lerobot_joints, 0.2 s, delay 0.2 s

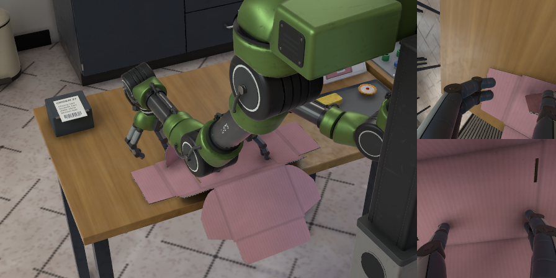R joints -18 13 79 37 -77 110, 534 -7 816, 0 0 -100, -11 -99 0, 126, tips 0 -75 146, 12 74 147, -12 74 147. L joints 1 30 64 16 -94 91, 646 259 869, -1 40 -92, 3 -92 -40, 77, tips 0 100 130, 12 6 136, -12 5 136. Torso joints 676. Base. Camera -667 764 2009, 69 -38 -62, -49 -87 -1
{"right_j1.pos": -17.9, "right_j2.pos": 13.5, "right_j3.pos": 79.0, "right_j4.pos": 36.8, "right_j5.pos": -76.6, "right_j6.pos": 110.3, "right_grip.pos": 100, "right_thumb_x.pos": 0.0, "right_thumb_y.pos": -75.1, "right_thumb_z.pos": 145.8, "right_index_x.pos": 11.5, "right_index_y.pos": 74.2, "right_index_z.pos": 146.8, "right_middle_x.pos": -11.5, "right_middle_y.pos": 74.2, "right_middle_z.pos": 146.7, "left_j1.pos": 1.3, "left_j2.pos": 30.3, "left_j3.pos": 64.1, "left_j4.pos": 16.4, "left_j5.pos": -93.9, "left_j6.pos": 91.3, "left_grip.pos": 61, "left_thumb_x.pos": 0.0, "left_thumb_y.pos": 99.6, "left_thumb_z.pos": 130.4, "left_index_x.pos": 11.5, "left_index_y.pos": 5.6, "left_index_z.pos": 135.6, "left_middle_x.pos": -11.5, "left_middle_y.pos": 5.2, "left_middle_z.pos": 135.5, "t1.pos": 676.1, "forward.pos": 0.0, "left.pos": 0.0, "turn_left.pos": 0.0}

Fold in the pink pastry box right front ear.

{"right_j1.pos": -17.6, "right_j2.pos": 13.5, "right_j3.pos": 76.5, "right_j4.pos": 37.6, "right_j5.pos": -75.2, "right_j6.pos": 108.8, "right_grip.pos": 93, "right_thumb_x.pos": 0.0, "right_thumb_y.pos": -71.4, "right_thumb_z.pos": 147.2, "right_index_x.pos": 11.5, "right_index_y.pos": 64.2, "right_index_z.pos": 148.8, "right_middle_x.pos": -11.5, "right_middle_y.pos": 67.2, "right_middle_z.pos": 149.5, "left_j1.pos": -5.1, "left_j2.pos": 27.4, "left_j3.pos": 69.0, "left_j4.pos": 16.0, "left_j5.pos": -94.4, "left_j6.pos": 98.1, "left_grip.pos": 62, "left_thumb_x.pos": 0.0, "left_thumb_y.pos": 100.8, "left_thumb_z.pos": 129.1, "left_index_x.pos": 11.5, "left_index_y.pos": 5.5, "left_index_z.pos": 135.5, "left_middle_x.pos": -11.5, "left_middle_y.pos": 5.1, "left_middle_z.pos": 135.5, "t1.pos": 675.1, "forward.pos": 0.1, "left.pos": 0.0, "turn_left.pos": 0.0}
